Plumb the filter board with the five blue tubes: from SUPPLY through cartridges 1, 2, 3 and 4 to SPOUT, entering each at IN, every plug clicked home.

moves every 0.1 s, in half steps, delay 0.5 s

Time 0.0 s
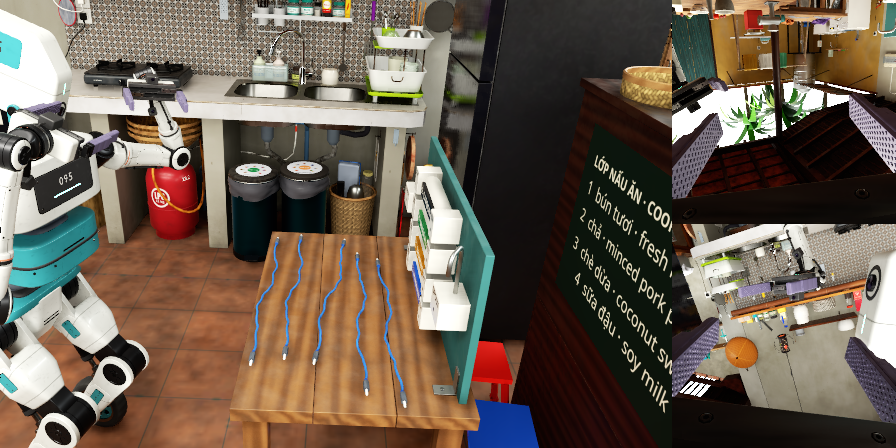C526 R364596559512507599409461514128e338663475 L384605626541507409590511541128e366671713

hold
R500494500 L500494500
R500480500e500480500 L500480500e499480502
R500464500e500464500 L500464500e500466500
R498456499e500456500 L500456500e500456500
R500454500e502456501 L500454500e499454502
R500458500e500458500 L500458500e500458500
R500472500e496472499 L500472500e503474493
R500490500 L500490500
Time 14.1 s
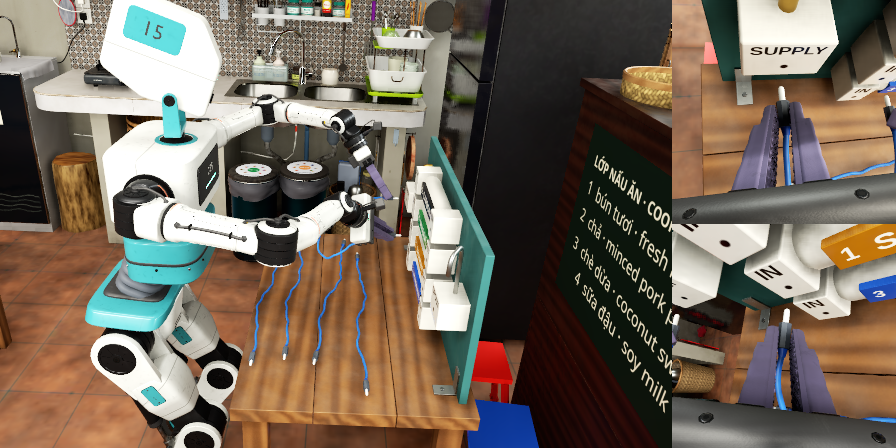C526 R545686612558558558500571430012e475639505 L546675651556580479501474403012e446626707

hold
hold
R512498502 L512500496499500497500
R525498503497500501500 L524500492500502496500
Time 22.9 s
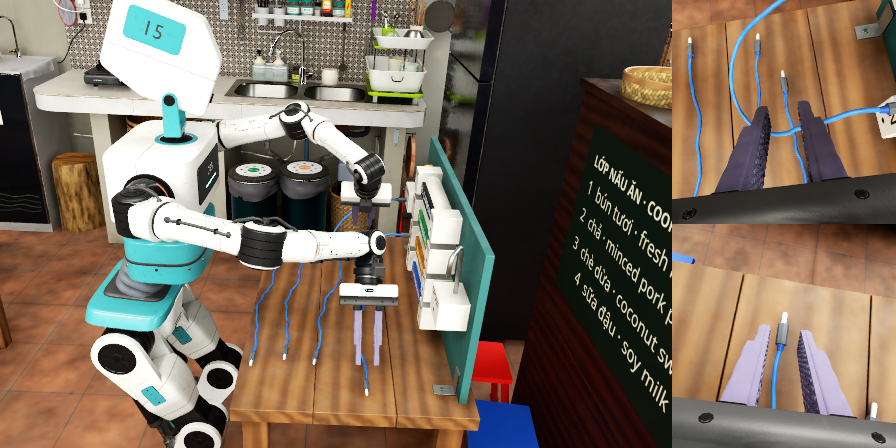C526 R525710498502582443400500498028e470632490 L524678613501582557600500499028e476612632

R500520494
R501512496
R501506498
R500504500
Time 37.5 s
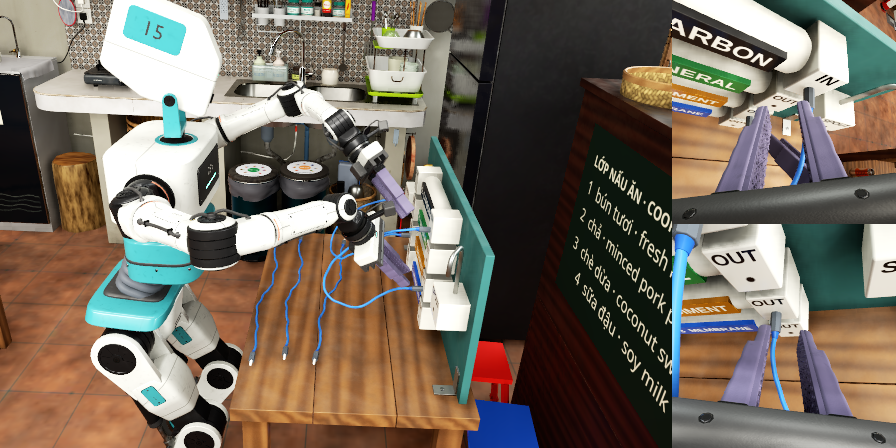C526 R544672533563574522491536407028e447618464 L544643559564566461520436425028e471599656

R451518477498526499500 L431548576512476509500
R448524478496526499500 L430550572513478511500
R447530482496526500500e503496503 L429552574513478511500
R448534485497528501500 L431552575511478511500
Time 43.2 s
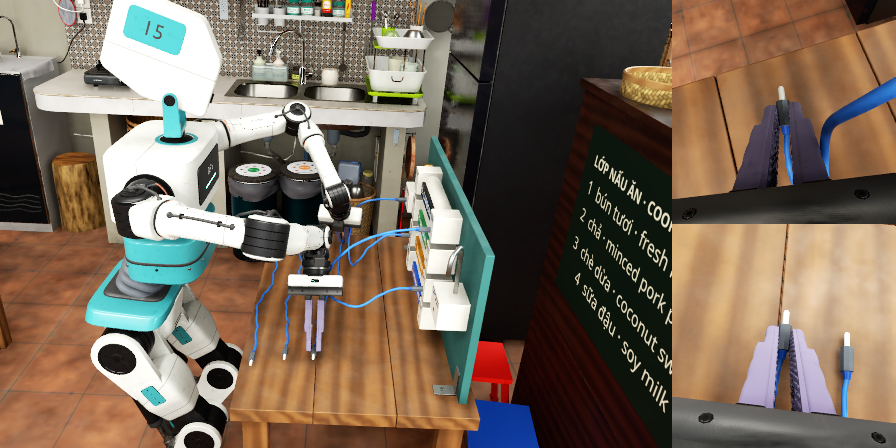C526 R495714518508581442400509498012e470627491 L512714660514581557598498480011e470620680

R474460591506474485500e514436593 L467438490500526496500
R488468600507474488500e512454594 L489436479499528497500
R502474608509474488500e510478581 L505436470499528497500
R519480610511472489500e505488566 L519436460498528495500
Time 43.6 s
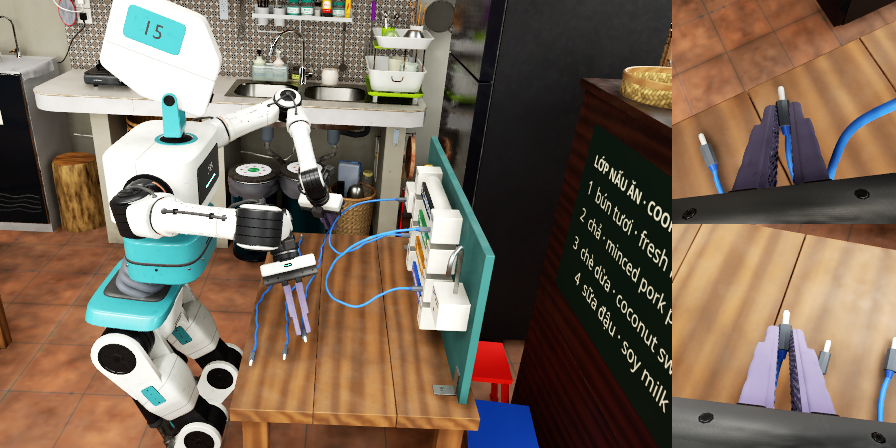C526 R486704523533578447406524476012e469619492 L499704663527580554593494463012e460615692

R532484608511472489500 L532436454496528494500
R548488606513470488500 L542438452495530496500
R561492600513468488500 L548440447495532496500
R572494591512466490500 L551444444494532498500
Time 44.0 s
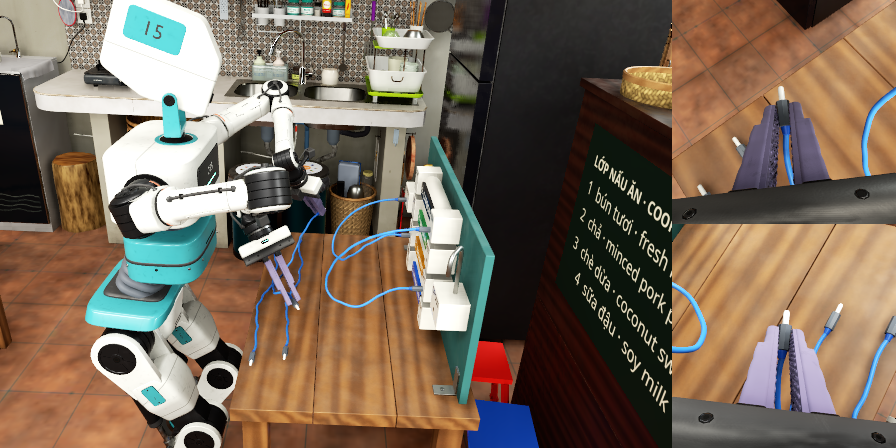C526 R482696544552575460416536459012e472609512 L494690660541579546582490444012e452609698

R580496582514466490500e506518479 L555444444494532498500
R588500572514466490500 L559446445494532498500
R593504565514464492500 L560450443494530498500
R594508561514462492500 L559452445494530498500e507488488
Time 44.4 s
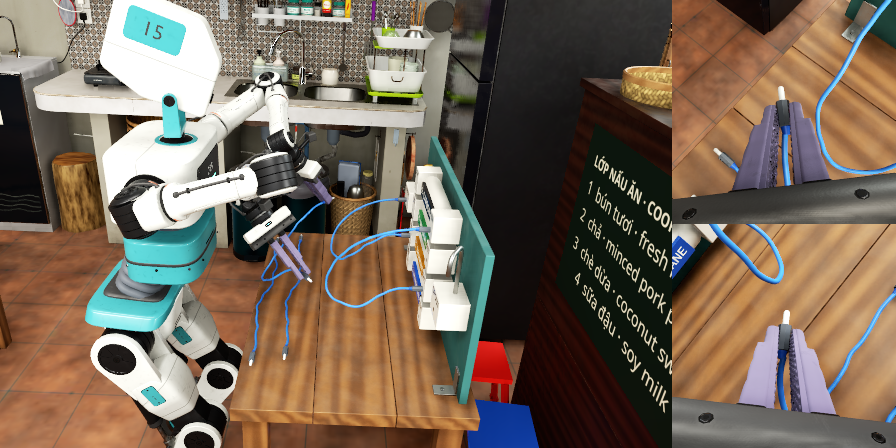C526 R491693567565573479430547446012e472608521 L501676649552579533567486427012e449604698

R595512555513464494500 L561454446494532498500e507490488
R588518550513464494500 L563456447494530500500
R580526549510462495500 L561460450494530500500
R572534548510462495500 L561460452494530500500
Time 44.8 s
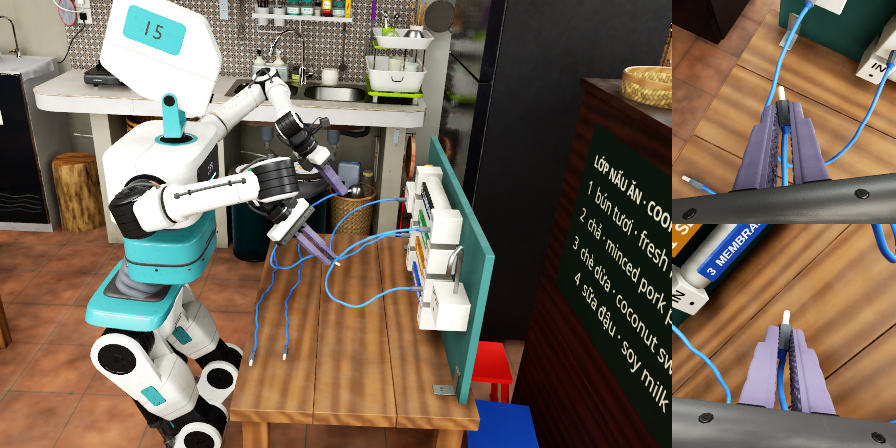C526 R509692585573568503449557435012e473612517 L513664637559579516547482414012e449602696

R561540549510464495500 L561462457496528500500
R550544542508466497500 L560470461496526500500
R542542537505468498500 L555480467496524500500
R532530527504476500500 L543492482498516499500
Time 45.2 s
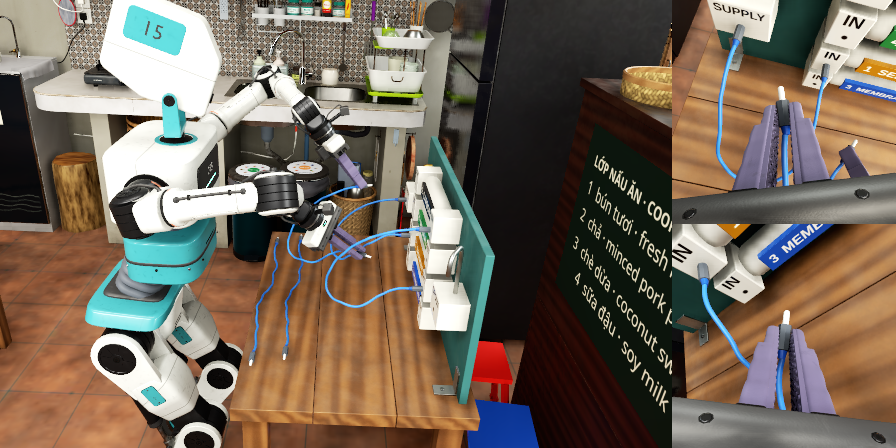C526 R528695598571564529471565430012e475619511 L527654625561580499527478406012e452600692

R522520515503486499500e502524507 L527502491498510499500
R511510504e501522498 L512502496
R504502501e500506500
R501500498500500500500 Le498494499
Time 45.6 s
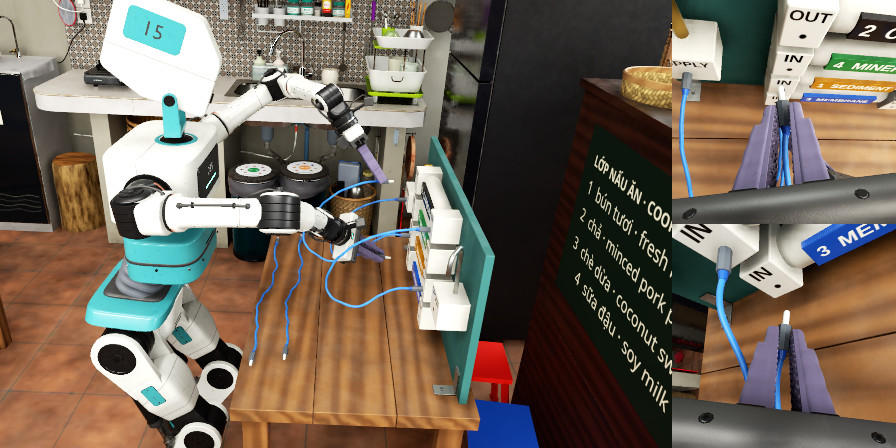C526 R541704608562560551492569429012e476628513 L540647615558580483507475403012e458602687

hold
R501500498 L500500500
hold
hold
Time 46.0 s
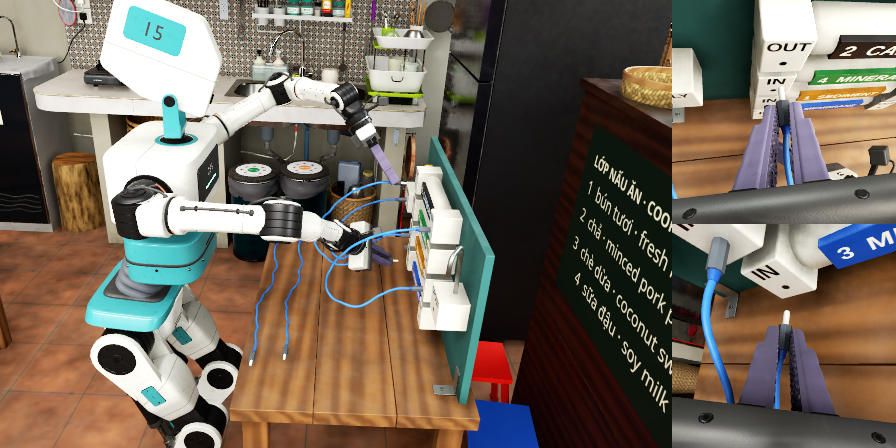C526 R545707612558558557499571429012e476632514 L546646613556580478500474403012e460603685

hold
R512496502e499502502 L510500495501500498500
R525494503500498500500e502504511 L520498493501500496500
R526498504 L526500495
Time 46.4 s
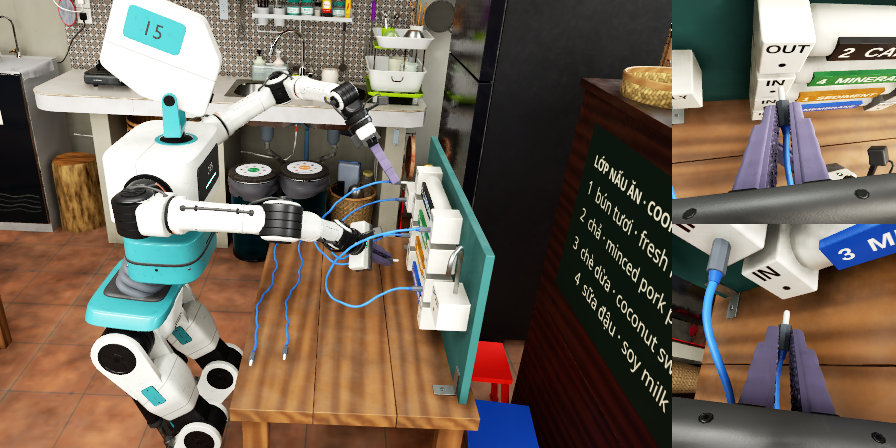C526 R545707612558558557499571429012e476631514 L545646613557580479500474403012e460602685

R523498502 L524500498
R519498501 L517500500
R515498499 L513498499
R511498498501502498500 L513498500
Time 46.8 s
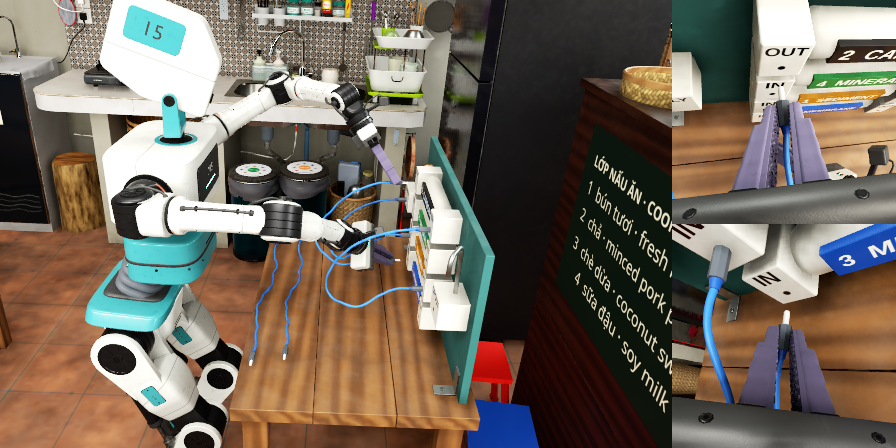C526 R548706612557558558499571429012e476632515 L548646612558579479500475403012e461602684

R510498497 L511498500501500498500
R510498497 L506498500
hold
R507498498
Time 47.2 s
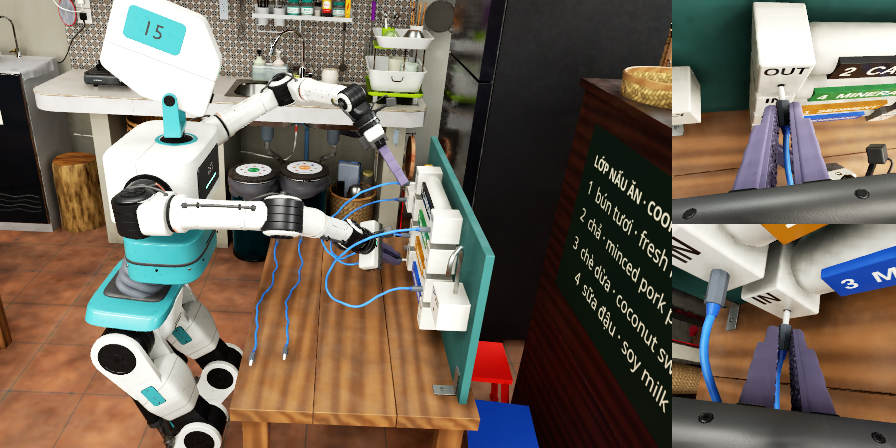C526 R552706612557558558500571429012e477630519 L552646612558579479500475403012e463603681

hold
L508498501
R510500497 L518498503500498496500
R511500498499502497500 L529496502
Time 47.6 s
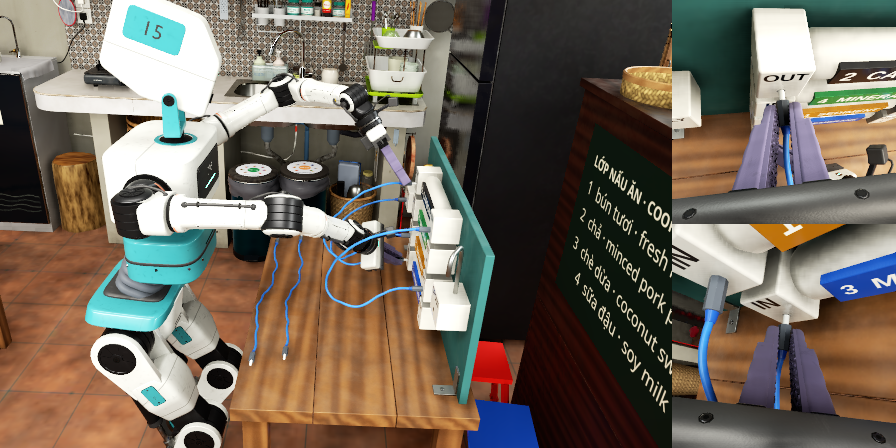C526 R553706612557558558500571429012e477630519 L553646612558579479499475403012e463603681

R513502499 L535494503498498493500
R513502499 L537492503499498491500
R513502499 L544488504500496489500
R513504499 L545488504
L543490505497498486500
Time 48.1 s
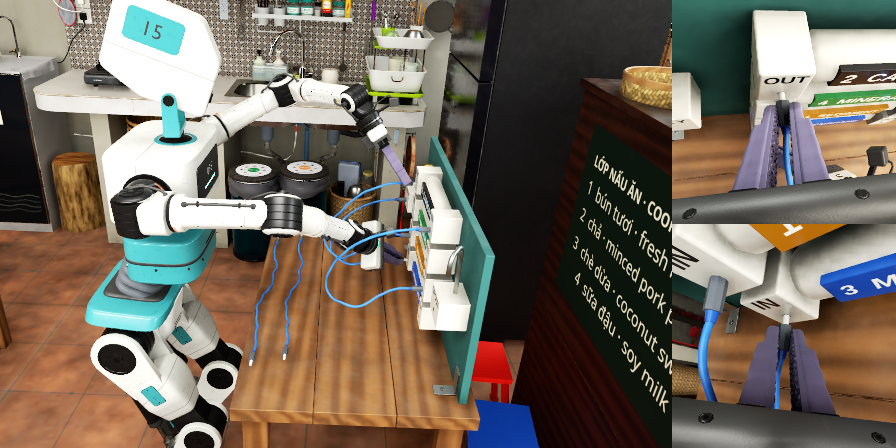C526 R553706612557558558500571429012e477631520 L554646612558579479500475403012e464603680

R516504497 L541494505496500482500
R525502497501502498500 L541494505497498484500
R536502496 L539494504500496489500
R536498494500504496500 L529498502500498494500
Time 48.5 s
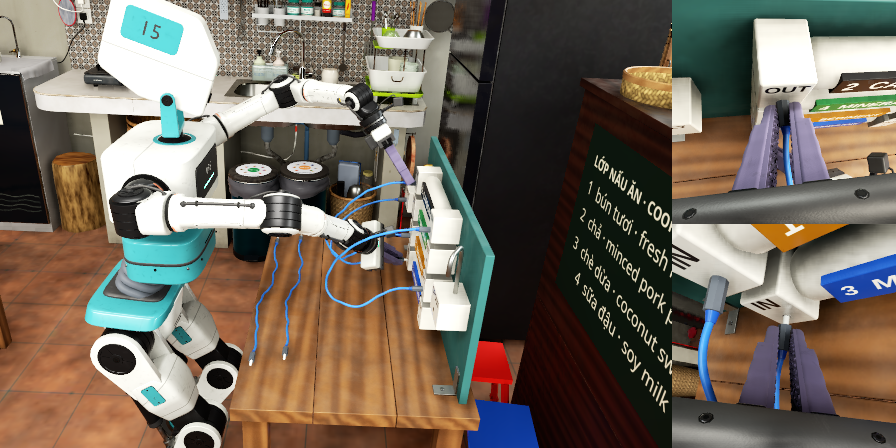C526 R553706612558558557500570429012e477631520 L556646612557580480501476403012e465604677

R540494491500508494500 L516502502498500495500
R545492489500506494500 L515504501497500497500
R547490488
R547492490499510491500 L516504502
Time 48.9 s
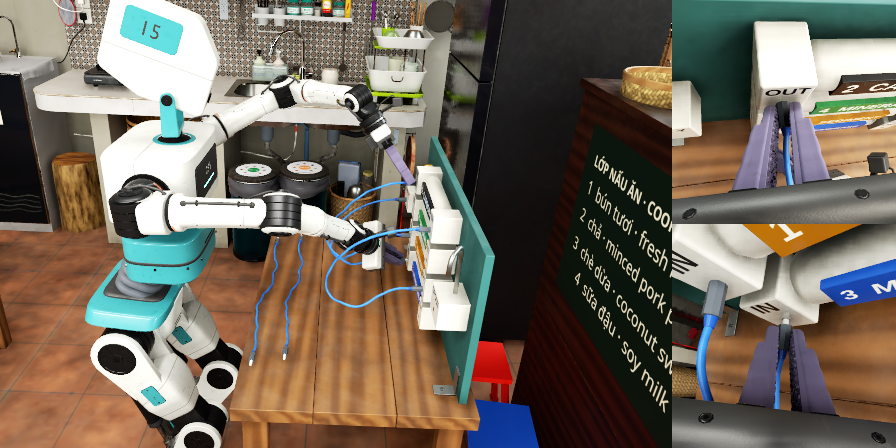C526 R554706612557558558500571429012e477630522 L556646612558579480500475403012e465604678

R546494492499514491500
hold
R544492491500508494500
R531496492500504496500 L513502500
